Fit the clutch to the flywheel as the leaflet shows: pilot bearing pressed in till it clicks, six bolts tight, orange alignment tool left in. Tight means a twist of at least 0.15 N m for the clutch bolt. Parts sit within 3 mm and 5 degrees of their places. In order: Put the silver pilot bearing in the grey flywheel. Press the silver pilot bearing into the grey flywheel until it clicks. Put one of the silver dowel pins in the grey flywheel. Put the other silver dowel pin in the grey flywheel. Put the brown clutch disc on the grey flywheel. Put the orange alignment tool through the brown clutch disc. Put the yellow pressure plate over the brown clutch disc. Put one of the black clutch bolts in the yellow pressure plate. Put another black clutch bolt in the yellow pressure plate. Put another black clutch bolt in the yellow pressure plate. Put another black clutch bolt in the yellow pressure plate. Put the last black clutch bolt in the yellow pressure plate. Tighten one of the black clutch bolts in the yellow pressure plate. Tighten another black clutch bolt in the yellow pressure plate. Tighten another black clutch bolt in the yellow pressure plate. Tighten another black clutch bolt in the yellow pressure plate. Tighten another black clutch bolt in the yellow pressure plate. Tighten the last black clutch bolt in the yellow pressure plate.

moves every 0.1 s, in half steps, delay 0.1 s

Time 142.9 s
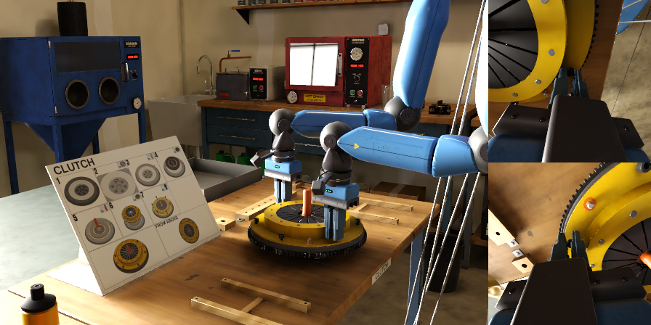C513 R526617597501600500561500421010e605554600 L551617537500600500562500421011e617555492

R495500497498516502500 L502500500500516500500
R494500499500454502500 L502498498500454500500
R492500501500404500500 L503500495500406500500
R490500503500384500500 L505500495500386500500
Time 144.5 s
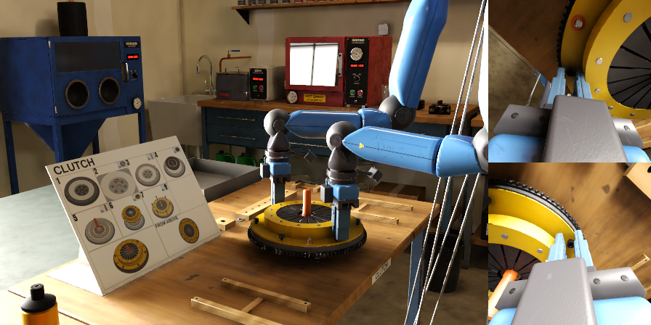C513 R522617595500600500475500597017e602553599 L555617539500600500475500597018e619555491

R502500498500476500500 L500500502500476500500
hold
hold
hold
hold
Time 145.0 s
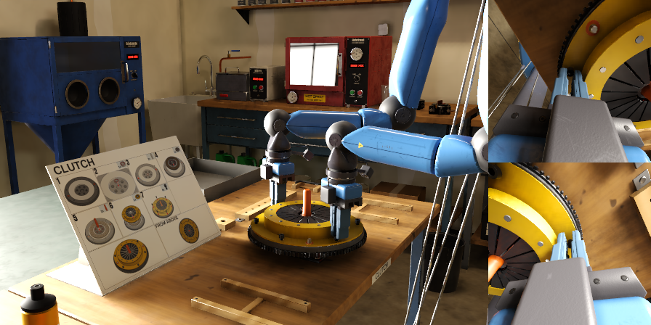C513 R522617594500600500456500590010e602553599 L554617539500600500456500590011e618555491

R501500504500550500500 L501500496500550500500
R499500506500600500500 L503500491500600500500
R501500508500616500500 L501500492500616500500
R503500508500616500500 L501500492500616500500
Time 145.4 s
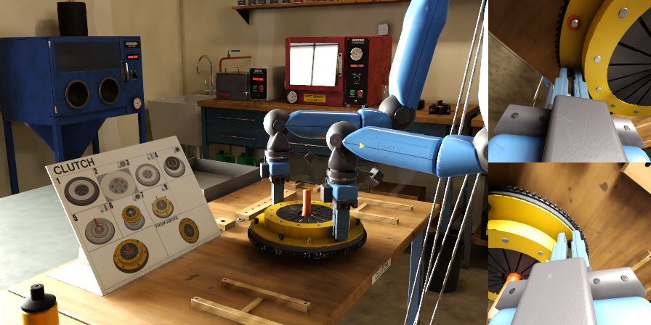C513 R522617596500600500503500600010e602553600 L555617538500600500503500600011e619555491

R505500505500618500500 L499500492500618500500
R507500503500618500500 L497500492500618500500
R507500503500618500500 L495500495500618500500
R508500501498618500500 L493500497500618500500
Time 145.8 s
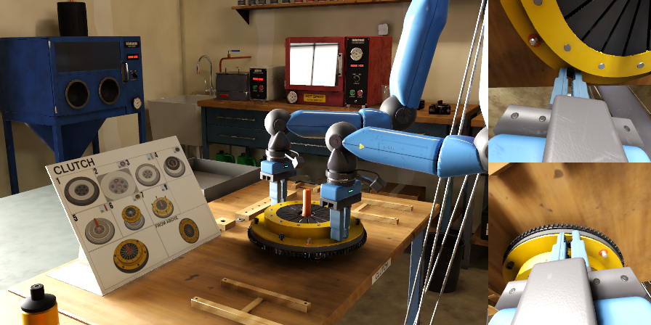C513 R523617597500600501579500561010e602553600 L554617537500600500579500561011e619555490

R508500497498618500500 L494500499500618500500
R507500495500618500500 L494500499500618500500
R507500493498618500500 L494500501500620500500
R505500491498618500500 L494500503500620500500
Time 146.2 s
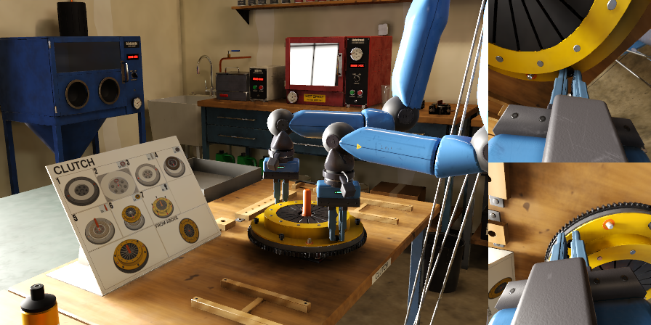C513 R524617598500600501599500487010e604554600 L552617536500600500599500487011e618555491

R502500490500618502500 L495500505500618500500
R500500490500610502510 L497500505500610500510
R499500492498568502507 L501500504502568500507
R495500497498514502500 L502500500500516500500
